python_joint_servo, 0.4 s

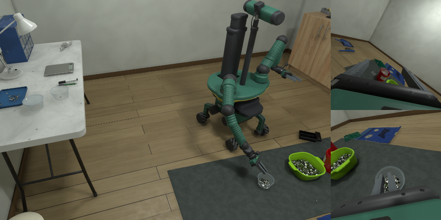R joints 46 102 36 74 118 18 -19, 635 -252 134, 72 30 -63, 38 -92 -1, 13. L joints 101 40 -7 131 78 90 26, 223 510 532, 99 8 -11, 11 -94 32, 110. Torso joints 149. Base. Camera 1292 -1529 1626, -70 40 -59, 50 86 0
right.servo_j([0.808, 1.788, 0.622, 1.285, 2.066, 0.309, -0.329])
right.gripper.move(0.013)
left.servo_j([1.768, 0.707, -0.127, 2.292, 1.353, 1.575, 0.458])
left.gripper.move(0.110)
torso.move(0.149)
base.move(0.000, 0.000, 0.000)

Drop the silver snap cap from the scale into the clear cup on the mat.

right.servo_j([0.780, 1.906, 0.708, 1.105, 1.823, 0.232, -0.156])
right.gripper.move(0.006)
